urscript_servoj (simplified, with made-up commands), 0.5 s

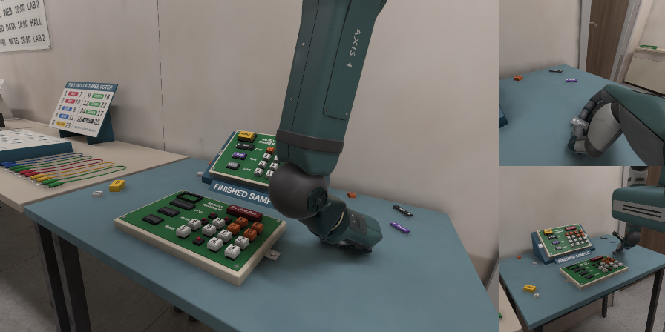R joints 27 86 102 -59 51, 521 -198 -1, 55 24 -80, 41 -91 1, 7, tips 17 27 107, 19 55 108, 6 43 74. Torso joints 842. Base. Camera 63 -249 272, 82 50 -29, 53 -85 5
servoj([0.4770, 1.5004, 1.7874, -1.0292, 0.8924])
rq_move(236)
set_thumb([0.017, 0.027, 0.107])
set_index([0.019, 0.055, 0.108])
set_middle([0.006, 0.043, 0.074])
set_torso([0.842])
set_base([0.000, 0.000, 0.0000])

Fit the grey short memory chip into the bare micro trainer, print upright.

servoj([0.4593, 1.3695, 1.7694, -0.6563, 0.2251])
rq_move(240)
set_thumb([0.017, 0.029, 0.106])
set_index([0.019, 0.055, 0.107])
set_base([0.000, 0.000, 0.0003])
